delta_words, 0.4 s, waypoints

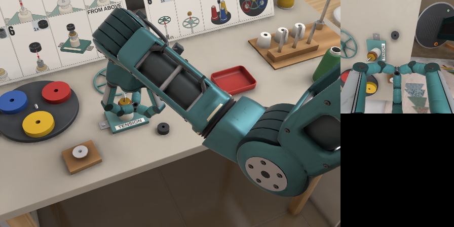R -63 535 490, -1 100 1, -4 1 -100, 10, tips 0 -15 135, 12 7 136, -10 6 136. Camera 648, 1 74 67, 100 -1 0

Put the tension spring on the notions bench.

R right 8 down 80 near 18 cw 2 close 10t500503498i495496496m505497496
